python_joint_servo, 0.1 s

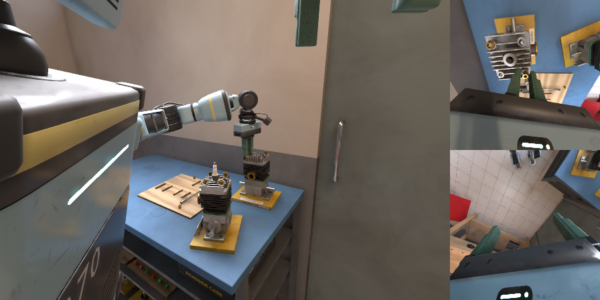R joints 143 19 -77 85 -53 115 -102, 358 -75 533, 0 0 -100, 0 100 0, 110. L joints 85 76 -59 83 84 -102 129, 434 573 215, -1 0 -100, -83 -56 1, 17. Torso joints 485. Base. Camera 236 -255 489, 12 95 -30, 99 -14 -4
right.servo_j([2.503, 0.336, -1.343, 1.475, -0.919, 2.015, -1.773])
right.gripper.move(0.110)
left.servo_j([1.492, 1.335, -1.032, 1.453, 1.468, -1.772, 2.253])
left.gripper.move(0.017)
torso.move(0.485)
base.move(0.000, 0.000, 0.000)

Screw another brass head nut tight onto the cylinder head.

left.servo_j([1.492, 1.334, -1.032, 1.452, 1.468, -1.772, 2.252])
left.gripper.move(0.000)
